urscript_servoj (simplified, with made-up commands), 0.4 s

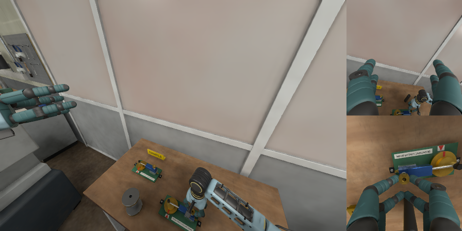R joints 21 27 -45 108 34 -102 -3, 389 -119 88, 0 1 -100, 61 79 0, 17, tips 19 -17 130, 19 16 131, -19 6 127, -19 -6 127. L joints 31 40 31 132 -90 82 -67, 428 258 620, 74 -67 -7, -59 -70 41, 112, tips 19 66 131, 19 -66 131, -19 -66 131, -19 66 131. Torso joints 749. Base. Camera 143 -5 736, 86 -5 -50, -6 -100 0
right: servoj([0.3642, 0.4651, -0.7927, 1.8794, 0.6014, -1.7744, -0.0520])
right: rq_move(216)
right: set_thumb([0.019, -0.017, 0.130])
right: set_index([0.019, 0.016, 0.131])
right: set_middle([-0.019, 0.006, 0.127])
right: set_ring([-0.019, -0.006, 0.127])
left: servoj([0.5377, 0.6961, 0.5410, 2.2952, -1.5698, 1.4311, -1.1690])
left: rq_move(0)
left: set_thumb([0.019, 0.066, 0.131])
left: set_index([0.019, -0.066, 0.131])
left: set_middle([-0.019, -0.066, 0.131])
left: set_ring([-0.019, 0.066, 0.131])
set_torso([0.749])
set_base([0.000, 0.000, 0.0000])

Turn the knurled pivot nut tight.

right: servoj([0.1356, 0.3070, -0.5663, 1.9560, 0.3530, -1.8837, 0.8752])
right: rq_move(250)
right: set_thumb([0.019, -0.006, 0.127])
right: set_index([0.019, -0.001, 0.123])
right: set_middle([-0.019, 0.000, 0.125])
right: set_ring([-0.019, 0.000, 0.125])
set_base([0.000, 0.000, -0.0001])
